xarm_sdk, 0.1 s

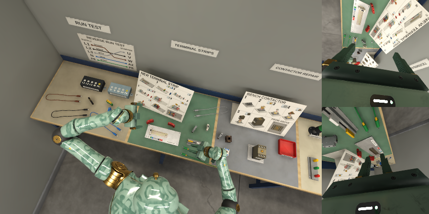R 457 -7 153, -9 68 -72, -99 -14 0, 28. L 364 333 426, 54 -16 -83, 75 53 39, 110. Base. Camera 85 42 1415, 36 21 -91, 57 -82 4
right.set_servo_cartesian([457.0, -7.2, 153.4, -179.8, 43.7, -81.7])
right.set_gripper_position(219)
left.set_servo_cartesian([363.9, 333.1, 425.9, 154.5, 23.7, 114.1])
left.set_gripper_position(850)
base.move(0.0, 0.0, 0.0)

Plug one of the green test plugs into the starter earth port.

right.set_servo_cartesian([467.2, 9.0, 100.6, -179.6, 38.7, -79.7])
left.set_servo_cartesian([363.9, 333.0, 425.9, 154.5, 23.7, 114.1])
